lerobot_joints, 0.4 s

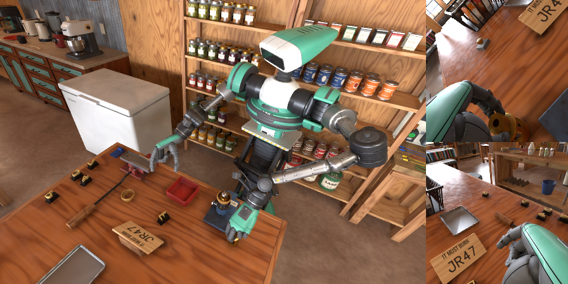R joints 46 26 -33 104 11 -88 95, 611 -142 212, 47 41 -78, 66 -75 0, 48, tips 15 4 125, 15 90 126, 6 43 74, -10 40 66, -21 39 60. L joints 105 42 -125 97 57 -44 72, 567 173 69, 2 1 -100, -100 5 -2, 21, tips 15 -28 124, 24 -65 125, 6 -64 125, -10 -43 56, -22 -42 51. Torso joints 369. Base. Camera 944 328 794, -62 -47 -62, -64 77 6
{"right_j1.pos": 45.8, "right_j2.pos": 25.8, "right_j3.pos": -33.4, "right_j4.pos": 103.8, "right_j5.pos": 11.5, "right_j6.pos": -87.7, "right_j7.pos": 95.3, "right_grip.pos": 50, "right_thumb_x.pos": 15.4, "right_thumb_y.pos": 3.8, "right_thumb_z.pos": 124.6, "right_index_x.pos": 15.3, "right_index_y.pos": 90.1, "right_index_z.pos": 125.8, "right_middle_x.pos": 6.3, "right_middle_y.pos": 43.0, "right_middle_z.pos": 73.8, "right_ring_x.pos": -9.7, "right_ring_y.pos": 40.2, "right_ring_z.pos": 66.1, "right_little_x.pos": -21.3, "right_little_y.pos": 39.1, "right_little_z.pos": 59.6, "left_j1.pos": 105.3, "left_j2.pos": 42.2, "left_j3.pos": -124.7, "left_j4.pos": 97.1, "left_j5.pos": 57.2, "left_j6.pos": -44.2, "left_j7.pos": 71.7, "left_grip.pos": 22, "left_thumb_x.pos": 15.4, "left_thumb_y.pos": -28.4, "left_thumb_z.pos": 124.0, "left_index_x.pos": 23.7, "left_index_y.pos": -64.6, "left_index_z.pos": 125.0, "left_middle_x.pos": 5.9, "left_middle_y.pos": -64.0, "left_middle_z.pos": 124.6, "left_ring_x.pos": -9.9, "left_ring_y.pos": -43.1, "left_ring_z.pos": 56.1, "left_little_x.pos": -21.9, "left_little_y.pos": -41.9, "left_little_z.pos": 51.0, "t1.pos": 369.4, "forward.pos": 0.0, "left.pos": 0.0, "turn_left.pos": 0.0}

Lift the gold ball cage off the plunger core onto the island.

{"right_j1.pos": 45.8, "right_j2.pos": 25.8, "right_j3.pos": -33.4, "right_j4.pos": 103.8, "right_j5.pos": 11.5, "right_j6.pos": -87.7, "right_j7.pos": 95.3, "right_grip.pos": 50, "right_thumb_x.pos": 15.3, "right_thumb_y.pos": 3.2, "right_thumb_z.pos": 125.0, "right_index_x.pos": 15.4, "right_index_y.pos": 90.3, "right_index_z.pos": 125.8, "right_middle_x.pos": 6.3, "right_middle_y.pos": 43.0, "right_middle_z.pos": 73.9, "right_ring_x.pos": -9.8, "right_ring_y.pos": 40.2, "right_ring_z.pos": 66.6, "right_little_x.pos": -21.0, "right_little_y.pos": 38.9, "right_little_z.pos": 60.1, "left_j1.pos": 105.1, "left_j2.pos": 42.1, "left_j3.pos": -124.7, "left_j4.pos": 97.0, "left_j5.pos": 57.1, "left_j6.pos": -44.1, "left_j7.pos": 71.7, "left_grip.pos": 27, "left_thumb_x.pos": 15.4, "left_thumb_y.pos": -26.6, "left_thumb_z.pos": 124.1, "left_index_x.pos": 23.8, "left_index_y.pos": -67.2, "left_index_z.pos": 125.1, "left_middle_x.pos": 5.9, "left_middle_y.pos": -66.9, "left_middle_z.pos": 124.7, "left_ring_x.pos": -10.1, "left_ring_y.pos": -42.5, "left_ring_z.pos": 55.9, "left_little_x.pos": -21.4, "left_little_y.pos": -41.5, "left_little_z.pos": 51.3, "t1.pos": 369.3, "forward.pos": 0.1, "left.pos": 0.1, "turn_left.pos": 0.0}
